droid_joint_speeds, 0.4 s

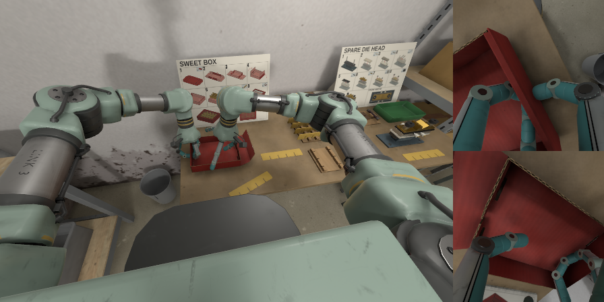R joints 78 27 -85 101 112 -101 14, 486 -64 884, 0 14 -99, -1 99 14, 140, tips 0 -9 142, 96 58 128, -98 56 127. L joints 91 12 -116 72 144 -91 -10, 490 65 848, -34 -1 -94, -1 100 0, 2, tips 0 14 131, 5 -3 134, -5 -3 133. Torso joints 368. Base. Head -10 53. Camera 100 -13 1394, 59 -10 -80, -17 -99 0

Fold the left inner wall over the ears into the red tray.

[0.04, 0.00, 0.00, 0.01, 0.05, -0.02, 0.01, 0.03, 0.000, 0.004, 0.001, 0.009, 0.002, -0.011, 0.000, 0.000, 0.000, -0.01, 0.00, 0.00, -0.01, -0.01, 0.00, -0.01, 1.00, 0.000, 0.000, 0.000, 0.003, -0.002, 0.003, -0.005, -0.004, 0.003, 0.000, 0.000, 0.000, 0.000, 0.00, 0.00]
